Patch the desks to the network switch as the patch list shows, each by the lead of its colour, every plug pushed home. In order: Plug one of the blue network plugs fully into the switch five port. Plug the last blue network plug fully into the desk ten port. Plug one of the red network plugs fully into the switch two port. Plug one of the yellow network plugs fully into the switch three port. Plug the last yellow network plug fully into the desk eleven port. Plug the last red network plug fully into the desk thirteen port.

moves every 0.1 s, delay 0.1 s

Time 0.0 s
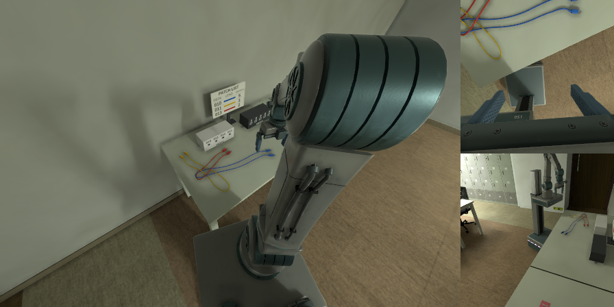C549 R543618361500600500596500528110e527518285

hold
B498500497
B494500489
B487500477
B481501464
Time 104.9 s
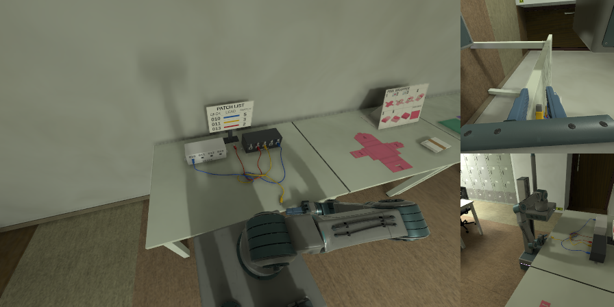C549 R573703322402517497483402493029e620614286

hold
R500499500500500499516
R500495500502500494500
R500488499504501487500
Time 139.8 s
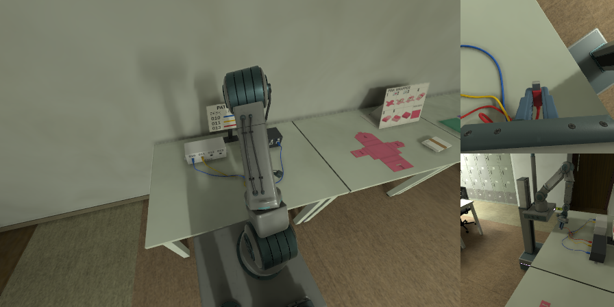C549 R544684348528596495483500402013e509544337

R464495523500460505500
R464496523500460505500
R464497524499461504500
R464497524498461504500e514496499
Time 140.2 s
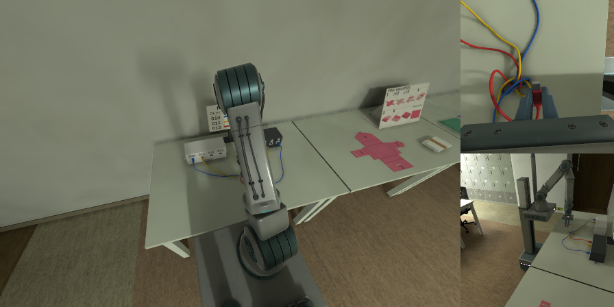C549 R528682358521597509540500408013e504541332

R464498523497461504500e523497504
R464498523497461504500e528499507
R463499523497461503500e532503511
R463499523497460502500
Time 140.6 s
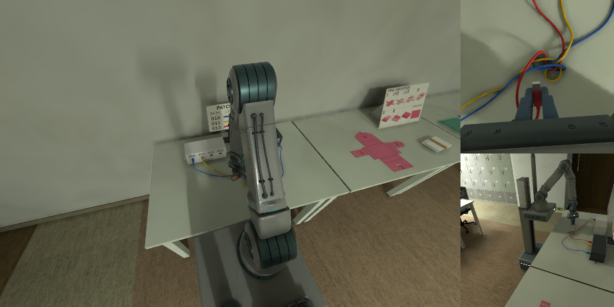C549 R513681368509599513583499445013e511540333

R465500526497461502500
R465503529497463502500
R467507535497467501500
R471512542498472501500
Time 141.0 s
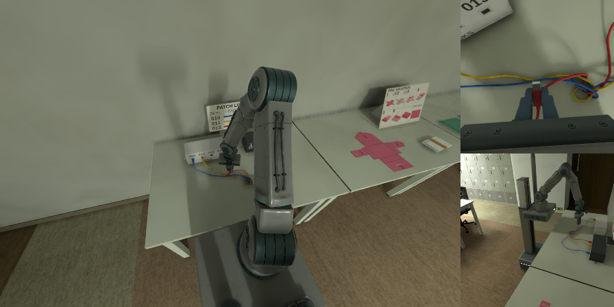C549 R498682379501599511600500497013e524545340

R476515548498479501500e516541533
R481517550499486500500e510542530
R486516545501493500500e503537524
R491512533501497500500
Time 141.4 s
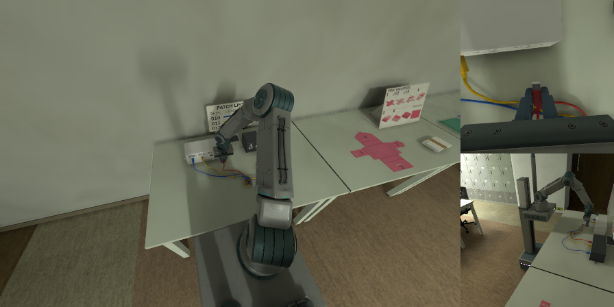C549 R489689399498600507597500524013e531561353

R495506520
R497502509
hold
R500500500
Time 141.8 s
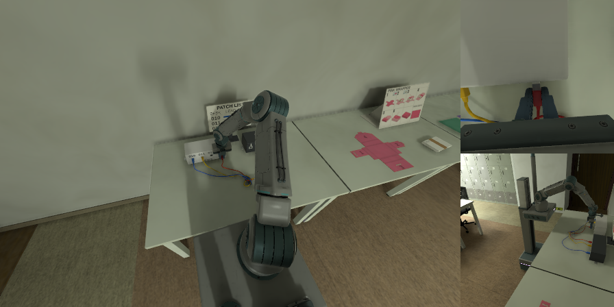C549 R487692407498600508597500525013e531569358

hold
R500501501498500500490
R498503504493499498500
R498504506491499497500
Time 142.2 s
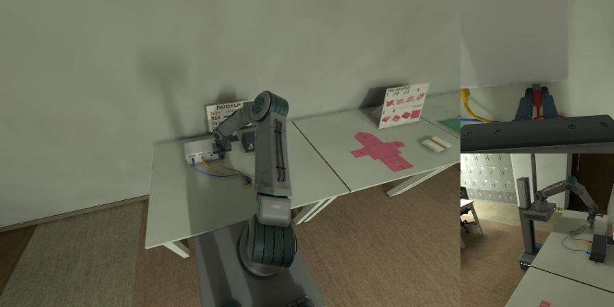C549 R487692407498600506597500526013e531570359

R498502506
R498500505
R498499507
R498500508
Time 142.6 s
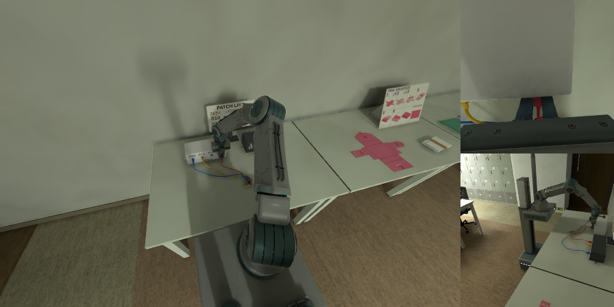C549 R486693409501600499596499526013e531576361

hold
R499500504
hold
hold
R498500507
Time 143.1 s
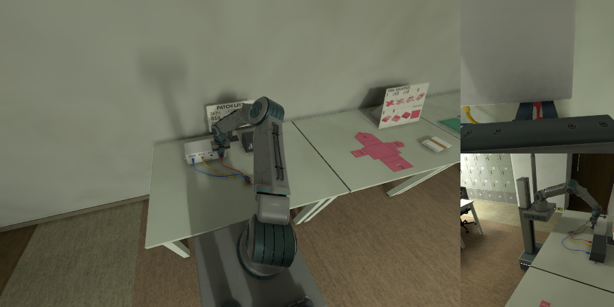C549 R486693411501600499596499526013e530577362

R498500511
R497500514
R496500515
R498500508
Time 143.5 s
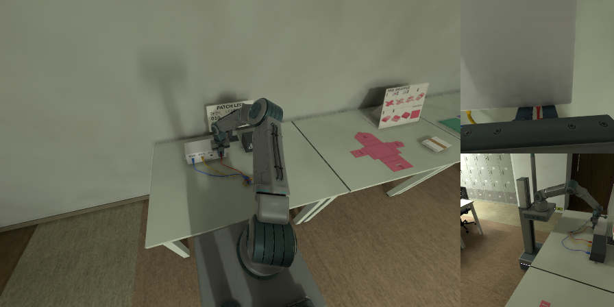C549 R485693412501600498597499526013e530578363

R500500503
R500500502
hold
R500500502
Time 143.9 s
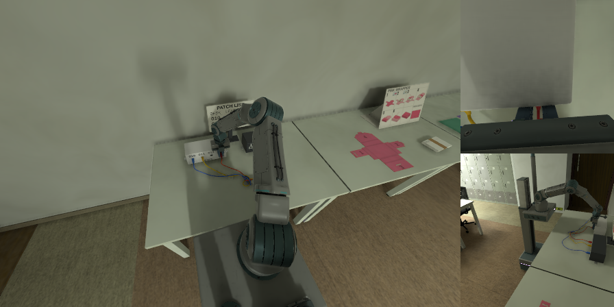C549 R485693412501600499597499526013e530577362

hold
R500500502500500500532
hold
hold
hold
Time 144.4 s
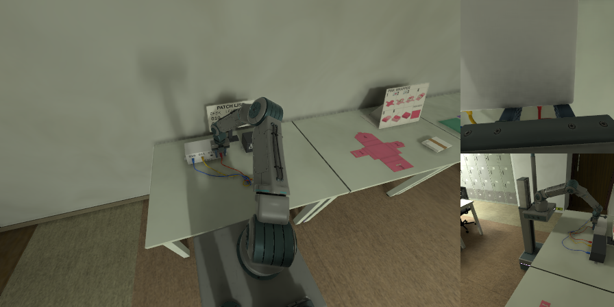C549 R485693412501600499597499526044e530577362

R501498502
R503492500
R504482496
R506469483
R507461470e515460478
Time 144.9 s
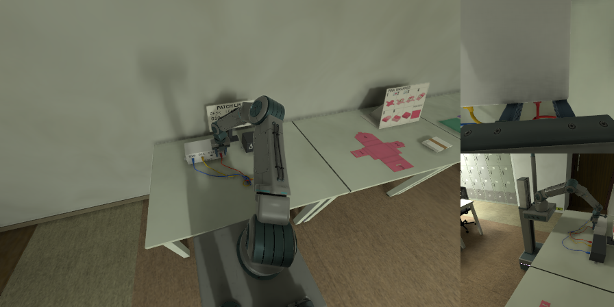C549 R486689411501600499597499526045e531574360

R511459457
R514464449
R515467445
R515469444e512457459
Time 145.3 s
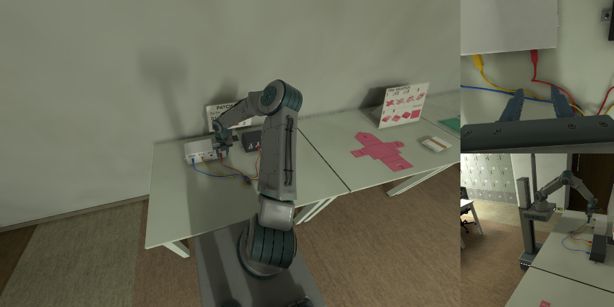C549 R491672392501600500597499526045e537551345

R515471445e511461458
R514474450
R510480462
R507488476
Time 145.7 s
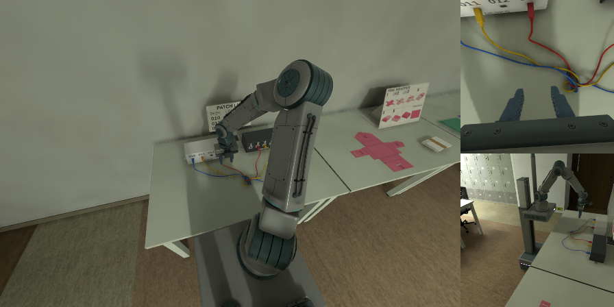C549 R496661373500600500597500526045e540539331

R503495489
hold
R500499500
hold
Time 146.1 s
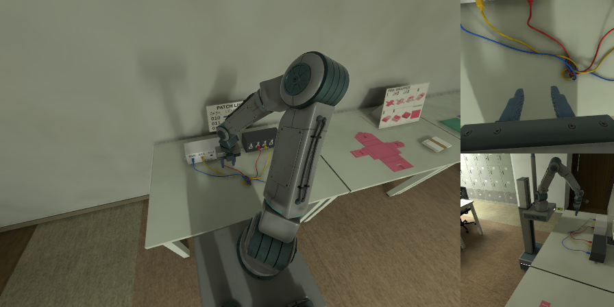C549 R497658366500600499597500526045e540534325

hold
hold
hold
hold
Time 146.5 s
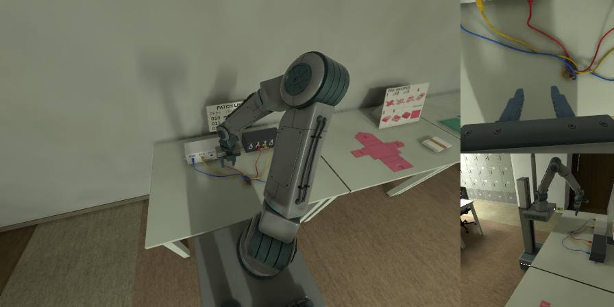C549 R498658366500600499597500526045e540534325

hold
hold
hold
hold
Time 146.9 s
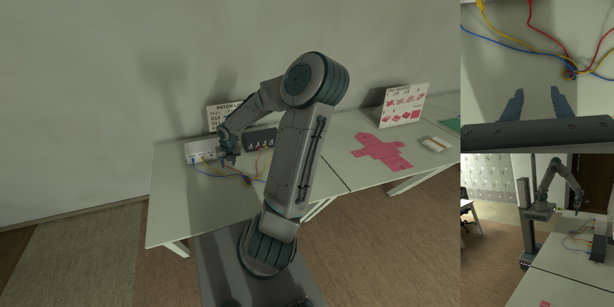C549 R498658366500600499597500526045e540534325

done
